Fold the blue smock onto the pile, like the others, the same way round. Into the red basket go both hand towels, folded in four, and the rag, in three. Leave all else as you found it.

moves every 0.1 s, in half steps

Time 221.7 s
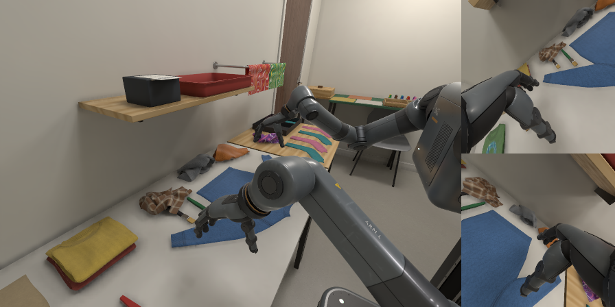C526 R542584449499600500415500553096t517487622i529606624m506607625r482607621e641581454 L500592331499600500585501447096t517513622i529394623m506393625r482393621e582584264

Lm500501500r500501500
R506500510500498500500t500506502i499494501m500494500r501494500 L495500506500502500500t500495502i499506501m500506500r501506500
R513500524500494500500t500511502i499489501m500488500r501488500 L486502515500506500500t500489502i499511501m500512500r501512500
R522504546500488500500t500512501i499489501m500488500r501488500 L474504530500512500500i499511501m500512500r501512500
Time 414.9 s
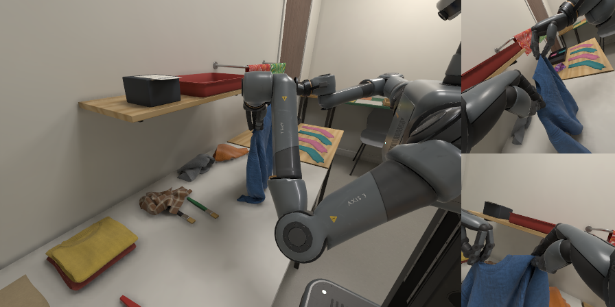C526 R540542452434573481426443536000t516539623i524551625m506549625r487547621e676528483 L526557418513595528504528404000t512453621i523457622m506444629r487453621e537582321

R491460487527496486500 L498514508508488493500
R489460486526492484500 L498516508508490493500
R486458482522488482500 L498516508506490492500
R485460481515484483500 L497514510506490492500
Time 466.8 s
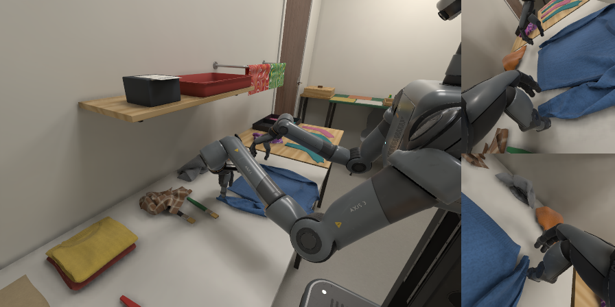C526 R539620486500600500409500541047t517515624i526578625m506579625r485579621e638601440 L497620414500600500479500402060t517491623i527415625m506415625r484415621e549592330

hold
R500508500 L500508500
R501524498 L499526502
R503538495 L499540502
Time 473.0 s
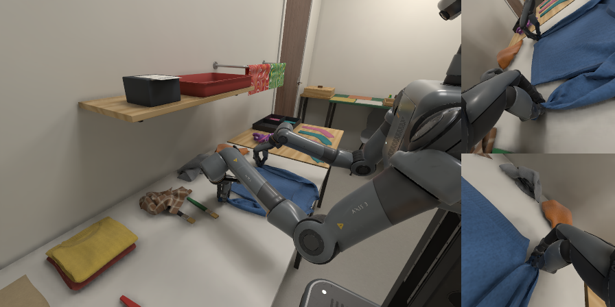C526 R540630485500600500409500541000t515537624i524551625m506550625r487548621e640602437 L497630415500600500479500402000t516465624i524449625m506448625r487453621e550593330

hold
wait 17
R503494504500502500500 L498494499
R504478504500504500500 L500478496498496499500
R510458507500506500500 L498458490500490500500
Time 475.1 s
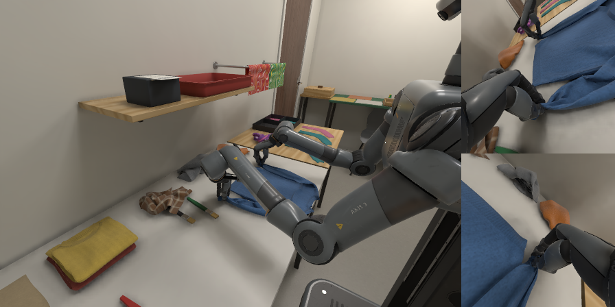C526 R540627485500600500410500543000t515537624i524551625m506550625r487548621e641602437 L496627414500600500482500402000t515464624i524450625m506448626r487453621e550593329

R517442511500510500500 L499446484500488500500i498526486
R524440514500512500500 L500442478500488500500
R529446519500512500500 L498446472500486500500
R534454526500514500500 L494454463500482500500
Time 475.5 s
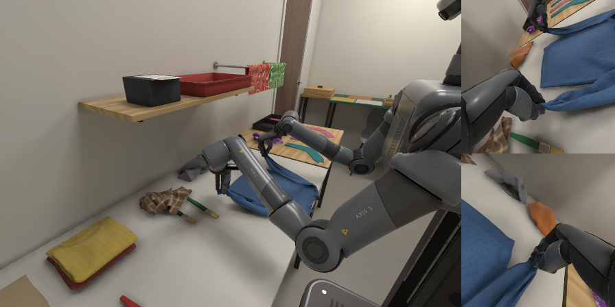C526 R546615489500600500414500551000t515537624i524551625m506550625r487548621e640602439 L496615409500600500492500400000t515464624i524450625m506448626r487453621e551594326

R540462531500516500500 L493462456500480500500
R546468534500518500500 L492468449500480500500
R549474537500518500500 L491472446498480499500
R549482537501516498500 L490480444498480499500
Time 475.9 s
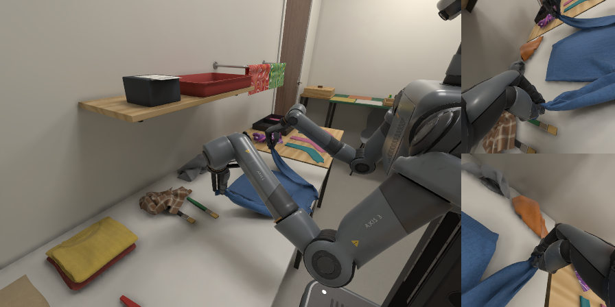C526 R556609497499600500421499561000t515537624i524551625m506550625r487548621e643601440 L494609398500600500508500400000t514464624i524450625m506448626r487453621e553595320

R549486535501516498500 L491486442500482500500
R552492535500516500500 L495492442500482500500e524512474
R557496533500518500500 L496496440498480499500
R559500529500518500500 L501500440498478499500
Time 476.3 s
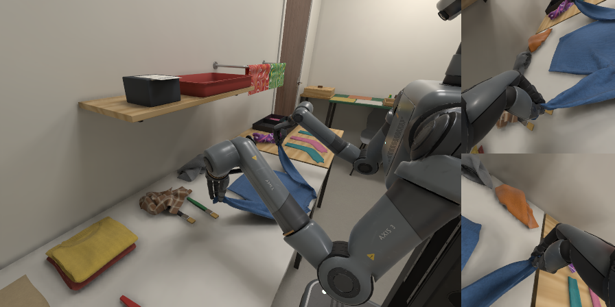C526 R567607504500600500429500571000t515537624i524551625m506550625r487548621e647602440 L493607385500600500522500402000t514464624i524450625m506448626r487453621e558598313

R559500525500518500500 L503502439500480500500
R560502523501518498500 L506504438500482500500
R559504520501516498500 L507504441498482499500
R548504515500514500500 L508504453498484499500
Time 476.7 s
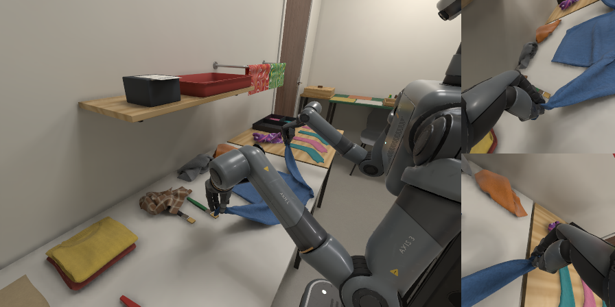C526 R580608509500600500439500579000t514537624i524551625m506550625r487548621e653603438 L494608372500600500536500407000t514464624i524450625m506448626r487453621e565600306

R536504509500510500500 L507504468500490500500
R518504504 L503504484500496500500
R505502503 L501502494
hold
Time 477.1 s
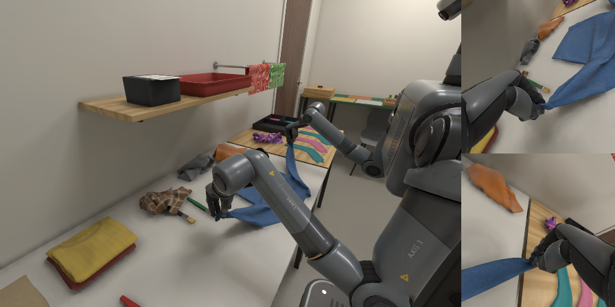C526 R584608510500600500441500581000t514537624i524551625m506550625r487548621e656603436 L495608369500600500539500408000t514464624i524450625m506447626r487453621e569601304

hold
hold
hold
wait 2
R508502497503504504500 L505502494500496500500
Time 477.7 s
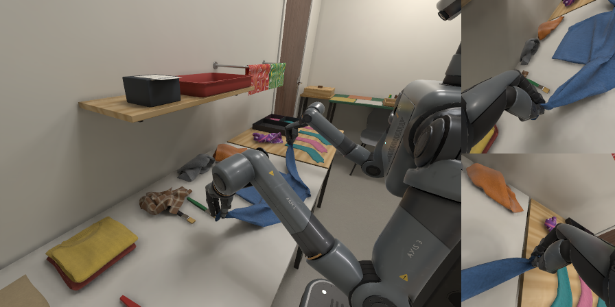C526 R584608510500600500441499581000t514537624i524551625m506550625r487548621e656603436 L495608369500600500539500408000t514464624i524450625m506447626r487453621e569601304

R521506495505508509500 L514506485500492500500
R535510488508510515500 L524510474500488500500
R544512484512510521500m500485492e562504437 L529512468500484500500
R549512482514512522500e580496437 L533514465500484500500
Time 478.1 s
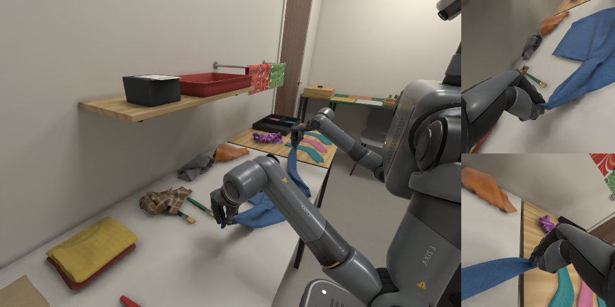C526 R591611507488599508449487585000t514537624i524551625m506551625r487548621e664605426 L500611363500600500548500412000t514464624i524450625m506447626r487453621e576602301

R548514479512512521500e580490437 L536514468498484499500
R545514477508514520500e573484438 L537512471498484499500
R543514477506514519500e567478437 L537514474500484500500
R542514474505514516500e560474438 L539514475500484500500
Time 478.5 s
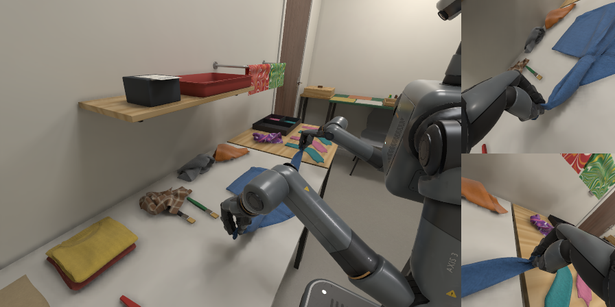C526 R600613503475595516461475588000t514538624i524551625m506551626r487548621e680601413 L508614357500600500558500418000t514464624i524450625m506447626r487453621e589603297

R543514472505514516500e554472440 L540514473498486499500
R542514474504514515500e550470440 L540512473498486499500
R539514475502512514500e541470444 L538512477500486500500
R497498501500498500500e496502504 L500500500500500500500
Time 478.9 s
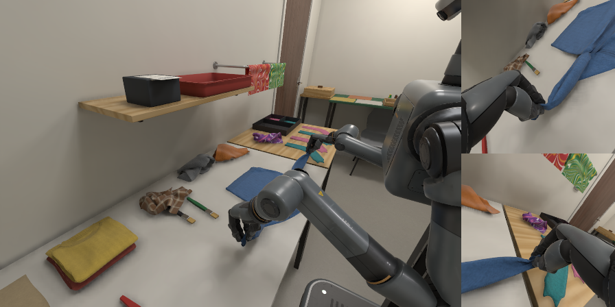C526 R608616498467592521472470591000t514538624i524551625m506551626r487548621e690595400 L513615354500600500562499422000t513464624i524450625m506447626r487453621e597602295

R481492511499494493500e481516529
Re489510517
hold
hold
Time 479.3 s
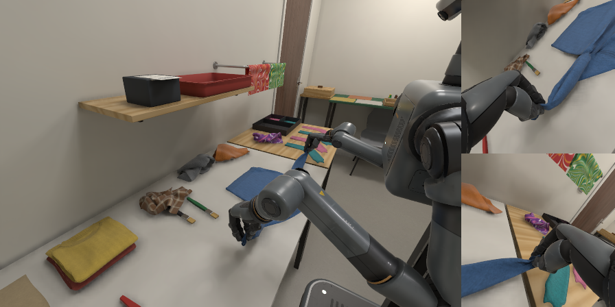C526 R605615500470593519468471590000t514538624i524551625m506551626r487548621e688597404 L513615354500600500562500422000t513464624i524450625m506447626r487453621e598602295

L501500498
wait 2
R490488493501496498500e511496519 L497498501
R478474487500492496500e512496535 L496498504500502500500
R462460477500486491500 L491500509500504500500
